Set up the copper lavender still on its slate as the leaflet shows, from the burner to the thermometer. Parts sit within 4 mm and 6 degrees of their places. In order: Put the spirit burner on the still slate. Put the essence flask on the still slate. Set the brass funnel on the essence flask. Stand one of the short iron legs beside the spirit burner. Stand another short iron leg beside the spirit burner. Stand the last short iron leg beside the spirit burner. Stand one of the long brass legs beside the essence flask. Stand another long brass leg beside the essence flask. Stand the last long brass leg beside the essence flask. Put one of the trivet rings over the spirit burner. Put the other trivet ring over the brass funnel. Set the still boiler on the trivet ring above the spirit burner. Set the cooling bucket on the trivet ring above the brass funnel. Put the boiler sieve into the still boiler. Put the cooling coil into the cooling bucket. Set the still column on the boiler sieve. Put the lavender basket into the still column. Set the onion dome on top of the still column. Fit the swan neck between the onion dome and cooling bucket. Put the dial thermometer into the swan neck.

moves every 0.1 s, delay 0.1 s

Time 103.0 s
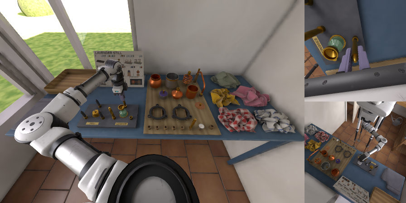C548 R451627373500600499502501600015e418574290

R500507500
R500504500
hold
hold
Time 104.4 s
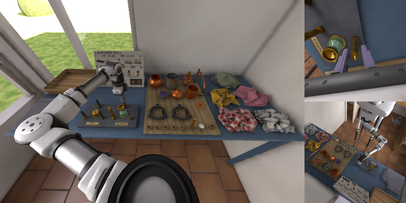C548 R451627373500600499502501600030e418574290

R519467492500500500506e503484503
R535475486e503484502
R548486482e504489505
R552492481e505493508
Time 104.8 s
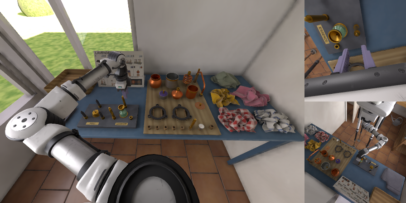C548 R461615369499600500502500600030e419567290

R553496480e507496512
R553498480e508494513
R553499479e510494516
R552499480e512493518
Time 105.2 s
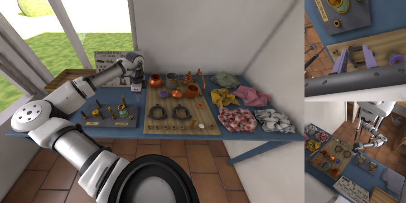C548 R483613361499600500502500600036e422564294

R552499480
R553499480
R553499479e521493526
R553499479e524491527
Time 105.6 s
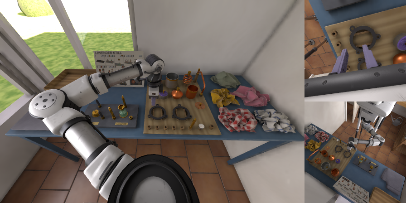C548 R504613353499600500502500600036e428561303

R552499480e527491528
R552500480e530493529
R552500479e534492529
R553500479e537492529
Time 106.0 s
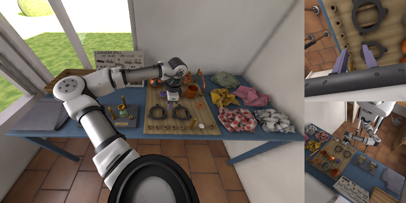C548 R525612344499600500502500600036e439558314

R553501480e540492528
R553502480e543494527
R549504481e543496524
R544505483e540497520
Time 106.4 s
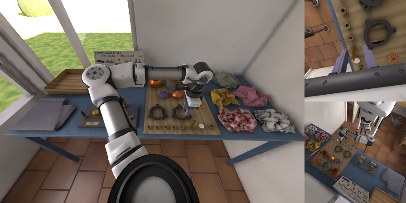C548 R547613336499600500502500600036e456555326

R533508487e532500514
R520511492e520504509
R509510497e508503504
R503505500
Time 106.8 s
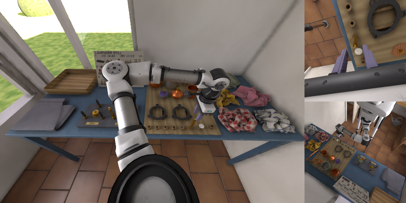C548 R559617331498600500502500600036e469554332

hold
R500500500
hold
R500505500
R499513500
R499522500499500500500
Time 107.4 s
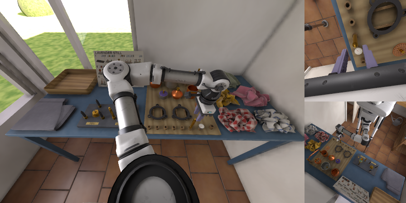C548 R559618332499600500502500600036e470555333

R500529500
R500529500
R500524500e500508502
R500514500e500503501
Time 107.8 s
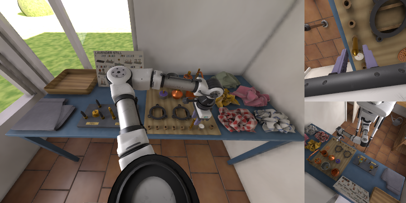C548 R559629331499600499502501600036e470561334

R500506500
hold
hold
R500500500500500500464
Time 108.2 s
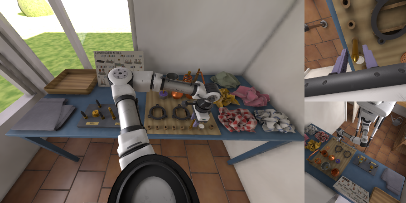C548 R559632331499600499502501600036e470562335

hold
hold
hold
hold
hold
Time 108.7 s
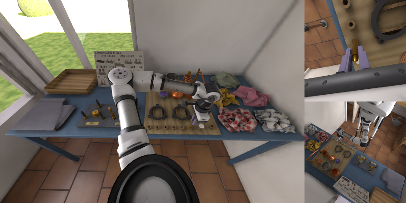C548 R559632331499600499502501600015e470562335

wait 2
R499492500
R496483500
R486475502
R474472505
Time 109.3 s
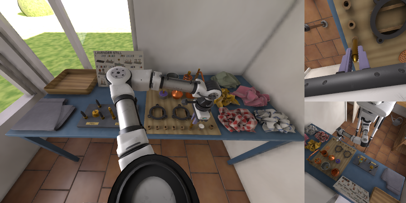C548 R558628331499600499502501600015e469561334

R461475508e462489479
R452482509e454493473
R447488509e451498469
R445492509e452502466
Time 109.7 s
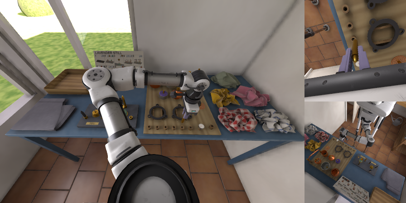C548 R541619335499600499502501600015e455557326

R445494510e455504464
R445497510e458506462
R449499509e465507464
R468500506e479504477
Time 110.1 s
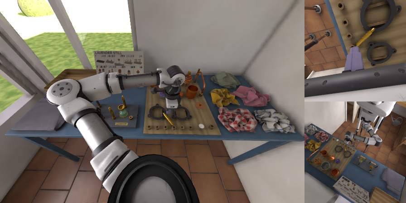C548 R519617339500600499502501600000e436559311

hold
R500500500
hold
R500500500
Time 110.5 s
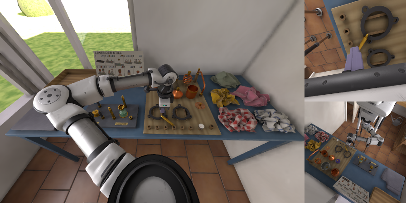C548 R513617339499600499502501600000e430559305

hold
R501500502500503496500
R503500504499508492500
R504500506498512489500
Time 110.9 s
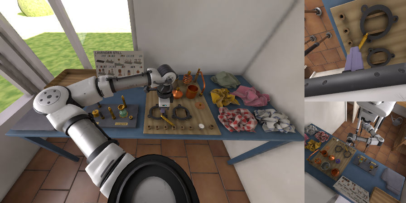C548 R514617340503600499505501600000e430560305

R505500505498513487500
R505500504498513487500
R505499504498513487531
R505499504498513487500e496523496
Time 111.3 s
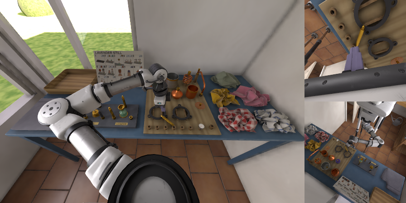C548 R516617342520598494524502597000e426571303

R505500504498513487500
R504499504498513487500
R504499503498513487500
R504499503498513487500
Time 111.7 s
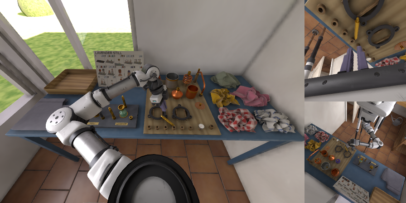C548 R518616343536592485542499591018e425581302

R504499503498513487500
R504500503498513487500
R504502504498513487500e505522502
R504515504498510489500e505524500
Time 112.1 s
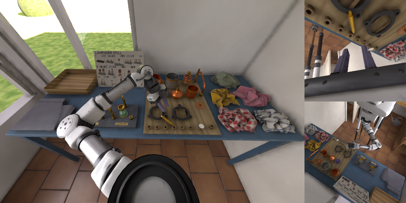C548 R519616345549584475557492582031e426592302

R503532503498507493500e505527498
R501542502499504496500e504528494
R500542501e503524493
R500533500e501517493
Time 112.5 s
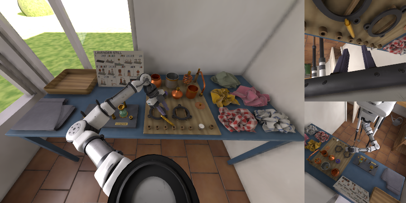C548 R520629346554578468564487576031e428602301

R500524500e501510496
R500513500e500505497
hold
hold
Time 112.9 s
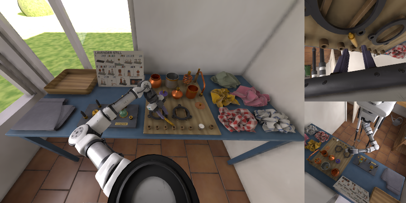C548 R521637346554578468563487576031e429607299

hold
R503508499
R506517497
R509521495499501499500
R511520494
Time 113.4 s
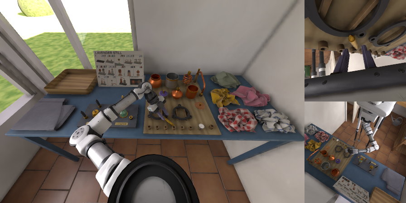C548 R522641345554578468563487576031e429609299

R510516495
R507511496
R503505498
hold
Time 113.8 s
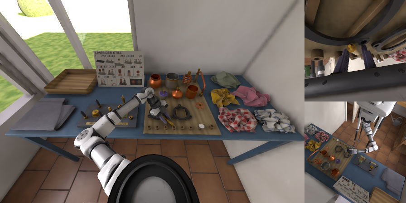C548 R526647343554577467564487576031e431614298

hold
R500500500500500500469
hold
hold
hold
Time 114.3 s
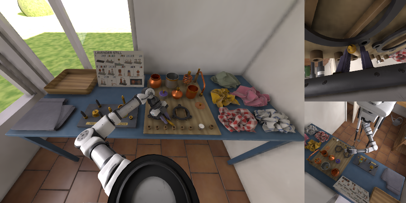C548 R526648343554577467564487576017e431614298

hold
hold
hold
hold
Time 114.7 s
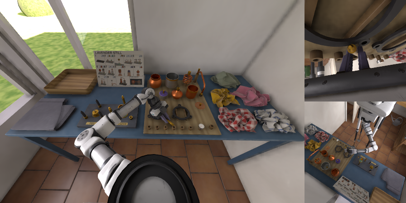C548 R526648343554577467564487576014e431614298

hold
R500491500
R500481500e497488504
R500469500e496482507
R498460500501500501500e495478507
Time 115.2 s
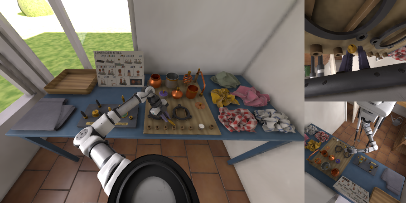C548 R526643343554577467564487576015e431612299

R489459501502499504500e493475504
R479464502504499507500e489471499
R472478502507499511500e488472495
R470490503509498514500e487472492
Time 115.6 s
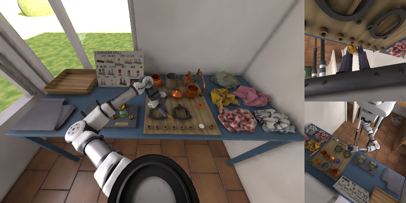C548 R520628343549583472564488576015e428602301

R471498503510498516500e488474491
R471501503510498516500e490475491
R472502503510498516500e491475491
R472501503510497516500
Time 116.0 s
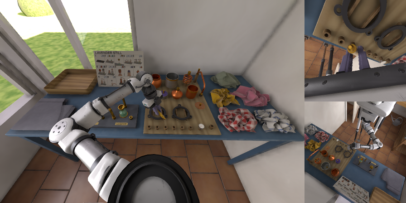C548 R508627345530594485564492576015e423591297

R473500503510497516500
R473500503510498516500
R473500503510498516500
R473500503510498516500
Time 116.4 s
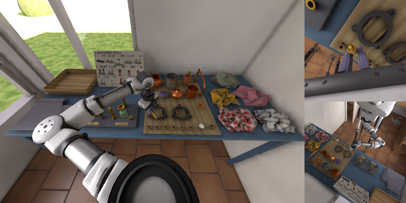C548 R497627346508600500563495578015e420582293

R472499503510497516500e497476492
R472499503510497516500
R472498503510498516500
R472498503510498516500
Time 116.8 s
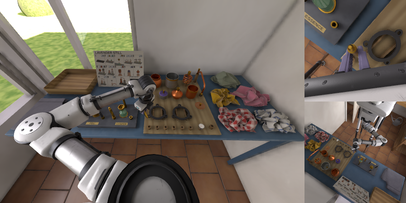C548 R485627347485598515561497579015e418573290

R472498503509497517500
R472498503510497517500
R471498502510498516500
R470497502510498515500
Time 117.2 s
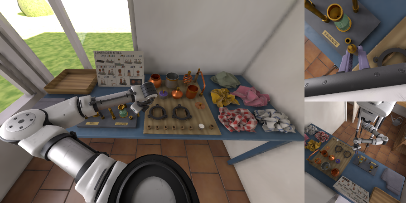C548 R473626349462588527558500581015e418566288

R474497501507498512500
R480498501504499508500
R489499500
R496499500501500501500
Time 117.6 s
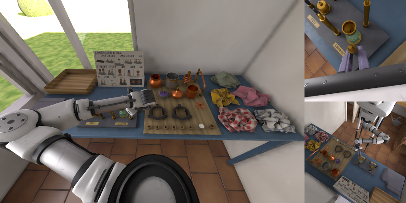C548 R464626349449579534557501582015e417562284

hold
R500500500
R500501500
R500506500
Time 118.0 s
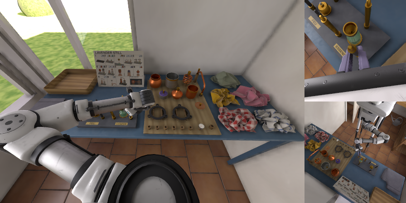C548 R463626349449579534557501582015e417562283

R501511500501500500500e500502502
R501512500
R500510500501500500500
R500508500
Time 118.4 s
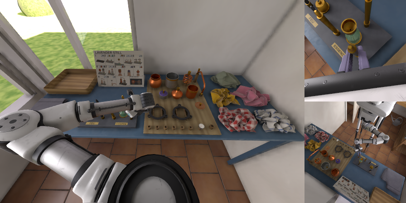C548 R463630349449579535557500582015e417563284

R500508499
R500508500
R500508500
R500505500
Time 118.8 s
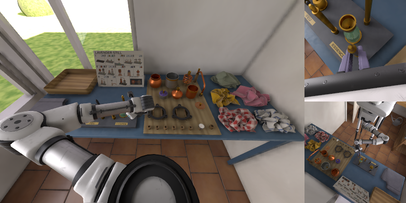C548 R463633349449579535557500583015e417565285

hold
hold
R500502500500500500515
hold
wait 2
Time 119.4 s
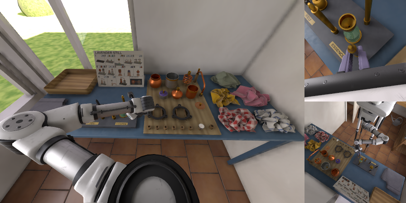C548 R463633349449578535557500583015e417566285

hold
R500500500
R500495500
R500487500
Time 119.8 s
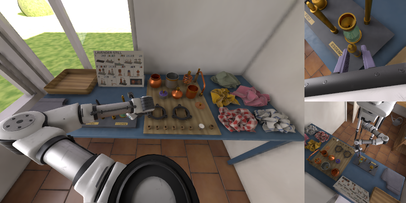C548 R463634349449578535557500583030e417566285

R500475500
R500463500
R508460500499498497500
R520466499497494493500e510474509
